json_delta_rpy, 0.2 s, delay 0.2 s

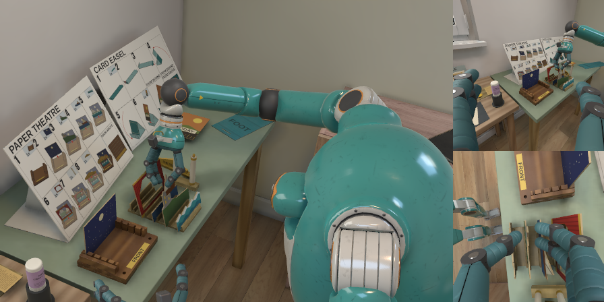R 497 -167 904, -1 38 -93, 97 -22 -11, 17, tips 0 -17 145, 12 16 147, -12 16 147. L 379 292 1052, 62 -78 -8, -78 -62 -4, 126, tips 0 75 145, 12 -74 147, -12 -74 147. Base. Camera 147 896 1790, 14 -81 -57, -97 -23 9

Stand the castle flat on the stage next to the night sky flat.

{"right": {"position": {"x": -2.6, "y": -0.9, "z": -15.0}, "grip": 0.08, "thumb": {"thumb_x": 0.0, "thumb_y": 3.1, "thumb_z": -1.0}, "index": {"index_x": 0.0, "index_y": -1.6, "index_z": -1.0}, "middle": {"middle_x": 0.0, "middle_y": -3.1, "middle_z": -1.0}}}
